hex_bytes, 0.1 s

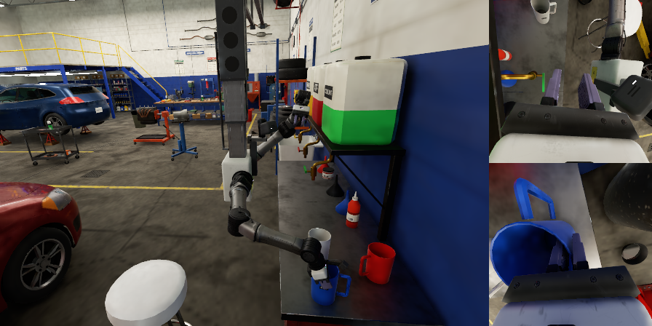R 305 811 770, 41 91 -7, -25 4 -97, 11. L 310 282 1439, -23 84 -49, -97 -15 20, 32. Camera 931, -1 34 94, 100 4 0

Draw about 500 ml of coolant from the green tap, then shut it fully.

80B7FE7E8800800800FFF800800800800800800A9A
